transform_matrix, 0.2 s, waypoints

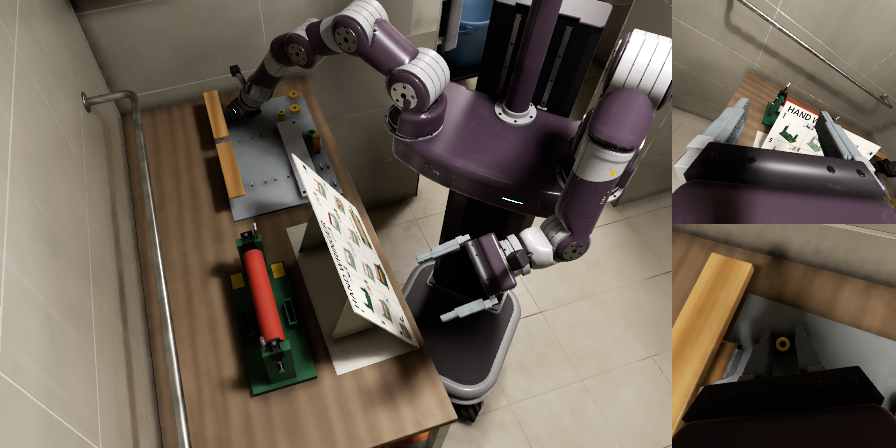R -35 -779 31, -18 -60 -78, -97 26 2, 32. L 445 15 344, 63 -71 -32, -63 -70 34, 94. Base. Camera 942 119 1170, -52 -31 -80, -47 88 -3
right matrix: -0.189 -0.965 -0.180 -0.035 -0.755 0.260 -0.602 -0.779 0.628 0.022 -0.778 0.031; gripper: 0.032
left matrix: 0.466 -0.626 0.625 0.445 0.009 -0.703 -0.711 0.015 0.885 0.337 -0.322 0.344; gripper: 0.094
base: 0.000 0.000 0.000

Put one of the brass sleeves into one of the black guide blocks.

right matrix: -0.185 -0.967 -0.175 -0.034 -0.757 0.254 -0.602 -0.778 0.627 0.021 -0.779 0.030; gripper: 0.006
left matrix: 0.466 -0.626 0.625 0.446 0.010 -0.703 -0.711 0.015 0.885 0.338 -0.321 0.344
base: 0.000 0.000 0.001
